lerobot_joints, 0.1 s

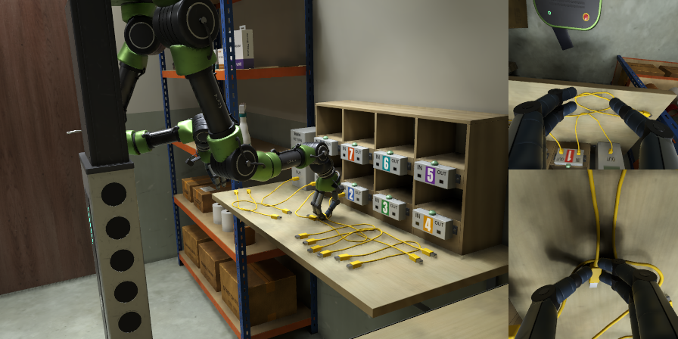R joints -19 13 77 -6 -53 -161, 577 -43 878, -6 9 -99, -100 -7 5, 7, tips 0 -10 143, 12 15 145, -12 15 147. L joints -27 -35 135 -43 -104 -66, 283 218 978, 27 0 -96, 0 100 0, 46, tips 0 32 145, 12 -32 146, -12 -31 146. Torso joints 755. Base. Camera -244 -1295 1402, 40 89 -23, 91 -42 -5
{"right_j1.pos": -19.1, "right_j2.pos": 13.4, "right_j3.pos": 76.7, "right_j4.pos": -6.0, "right_j5.pos": -53.3, "right_j6.pos": -161.1, "right_grip.pos": 6, "right_thumb_x.pos": 0.0, "right_thumb_y.pos": -9.8, "right_thumb_z.pos": 143.2, "right_index_x.pos": 11.5, "right_index_y.pos": 14.5, "right_index_z.pos": 145.0, "right_middle_x.pos": -11.5, "right_middle_y.pos": 14.6, "right_middle_z.pos": 147.2, "left_j1.pos": -27.4, "left_j2.pos": -34.8, "left_j3.pos": 135.3, "left_j4.pos": -43.4, "left_j5.pos": -104.3, "left_j6.pos": -66.3, "left_grip.pos": 37, "left_thumb_x.pos": 0.0, "left_thumb_y.pos": 32.1, "left_thumb_z.pos": 145.0, "left_index_x.pos": 11.5, "left_index_y.pos": -31.6, "left_index_z.pos": 146.1, "left_middle_x.pos": -11.5, "left_middle_y.pos": -31.1, "left_middle_z.pos": 146.3, "t1.pos": 754.6, "forward.pos": 0.0, "left.pos": 0.0, "turn_left.pos": 0.0}

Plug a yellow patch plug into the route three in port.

{"right_j1.pos": -19.1, "right_j2.pos": 13.5, "right_j3.pos": 76.1, "right_j4.pos": -5.9, "right_j5.pos": -52.4, "right_j6.pos": -161.1, "right_grip.pos": 0, "right_thumb_x.pos": 0.0, "right_thumb_y.pos": 15.6, "right_thumb_z.pos": 127.9, "right_index_x.pos": 11.5, "right_index_y.pos": -8.6, "right_index_z.pos": 135.5, "right_middle_x.pos": -11.5, "right_middle_y.pos": -11.9, "right_middle_z.pos": 134.2, "left_j1.pos": -27.3, "left_j2.pos": -34.7, "left_j3.pos": 135.3, "left_j4.pos": -43.4, "left_j5.pos": -104.2, "left_j6.pos": -66.5, "left_grip.pos": 37, "left_thumb_x.pos": 0.0, "left_thumb_y.pos": 32.7, "left_thumb_z.pos": 145.1, "left_index_x.pos": 11.5, "left_index_y.pos": -31.6, "left_index_z.pos": 146.1, "left_middle_x.pos": -11.5, "left_middle_y.pos": -31.4, "left_middle_z.pos": 146.3, "t1.pos": 754.3, "forward.pos": 0.1, "left.pos": 0.1, "turn_left.pos": 0.0}
